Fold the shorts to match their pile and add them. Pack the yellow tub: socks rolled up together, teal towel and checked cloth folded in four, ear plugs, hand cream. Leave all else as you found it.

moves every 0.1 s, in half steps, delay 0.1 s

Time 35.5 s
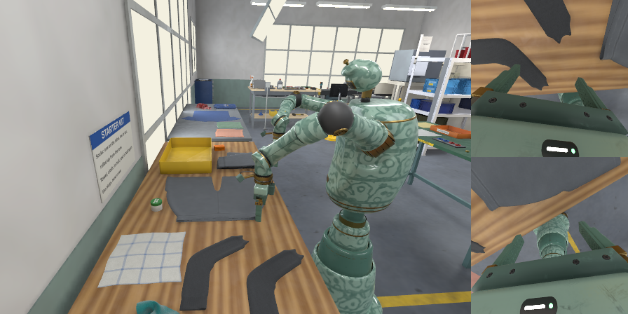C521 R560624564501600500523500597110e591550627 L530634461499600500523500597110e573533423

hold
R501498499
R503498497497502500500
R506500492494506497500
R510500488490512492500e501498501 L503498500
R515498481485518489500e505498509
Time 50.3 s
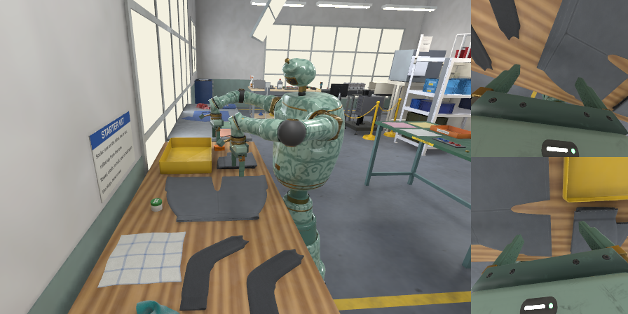C521 R474614623500600500472500596110e512555685 L507614512500600500472500596110e552553456

B508501504
B505501503
B503500502
hold
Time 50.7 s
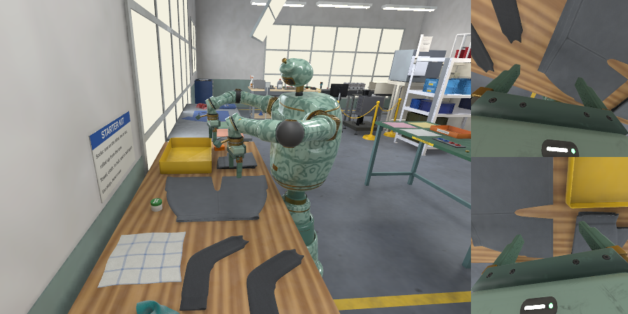C521 R470614619500600500470500595110e507555682 L504614509500600500470500595110e550553453

hold
R475508493500502506494 L477512502500502506494
R450518486497504511489 L453526505498504510489
R438524483497506514500 L442534504498506513500
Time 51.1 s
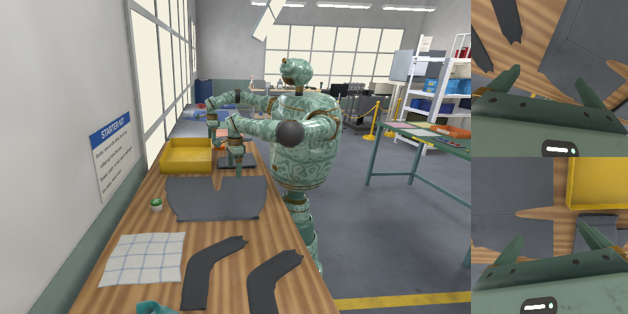C521 R468615619499600500471500596104e506555681 L503615510498600500471500596104e549554454

R438526486498506515493 L440532506498506515493
R440526485496506517500 L445532505498506515500
R440528485496506517493 L445536505498506515493
R437532484496506517500 L442540504496506517500
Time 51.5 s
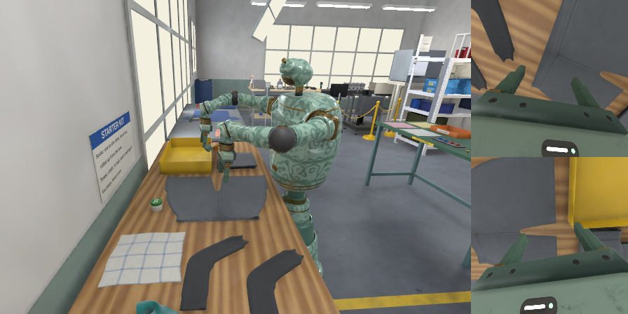C521 R455621615488599498475499597092e501558676 L490622511489599498475499597092e544560458

R436536486496506517493 L439540504496506517493
R437538484495506518500 L439542504496508517500
R437540484496506520493 L439542504498508518493
R437542487496506520500 L440544506496508520500
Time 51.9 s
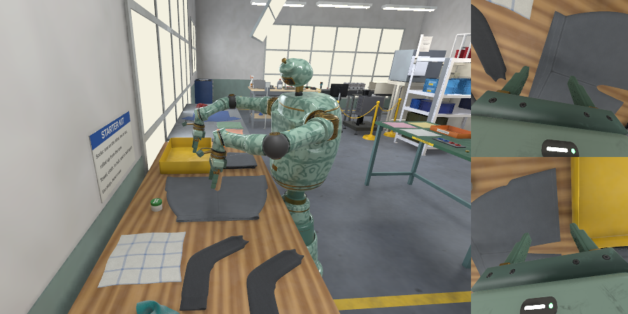C521 R441629612477597496479499598078e497563671 L477632511479598496479499598078e540568463

R438544489495508521492 L440546503496506520492
R440546490495508521500 L442548502496506520500
R441548489496506520493 L445548502498508518493
R445548490496506520500e487528468 L448546502498508518500
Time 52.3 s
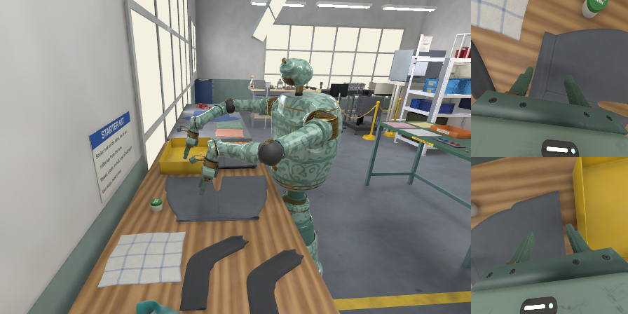C521 R428639609464593496485499599063e494569664 L464642512466594495484500599063e537577469

R448546491496506520494 L450546499496508520494
R451546494496506520500 L453546499498508518500
R453546496496506517500 L455544498499506517500
R459548497497504511500 L459544497
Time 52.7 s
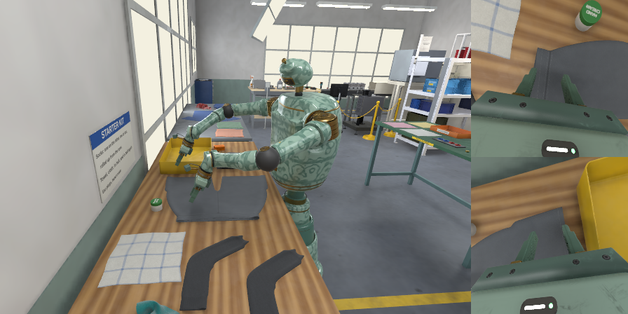C521 R416650607452587495489499599050e492576657 L453652512455589495490500599050e536585474

R463550496 L463544498500502506500
R468552497 L468544497
R472552499 L469542499
R472552499 L472542499
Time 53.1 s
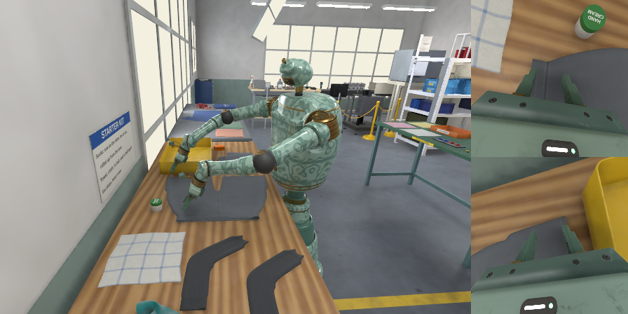C521 R408661607448585495491500600050e491584647 L445662511451587496491500600050e533591483

R475548499 L475538499
R486530499 L485524498
hold
hold
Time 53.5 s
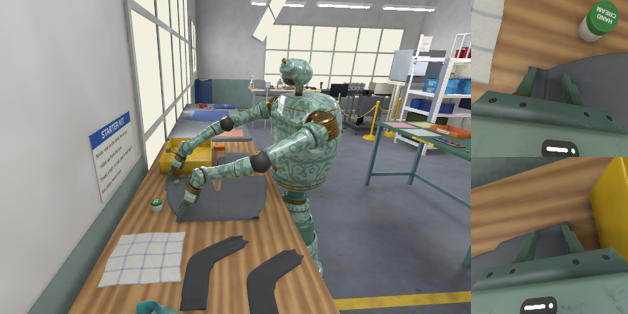C521 R403671606448585495491500600050e491591636 L439670511451587496491500600050e531595494

hold
R500500500 L500502500
R500506500 L500508500
R500514500 L501512501
